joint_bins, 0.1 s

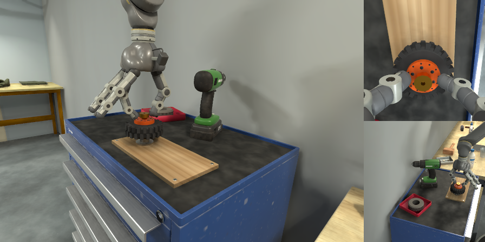R joints 34 20 -1 115 -13 52 -172, 452 -271 106, 0 0 -100, -55 83 0, 37, tips 0 -31 176, 30 125 157, 0 29 178, -30 125 157. Torso joints 861. Base. Camera -114 -358 240, 96 -3 -27, -2 -100 4

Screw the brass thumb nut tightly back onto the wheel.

127 129 128 127 128 128 129 58 128 130 128 128 128 128 128 126 128 128 128 128 128 128 128 128
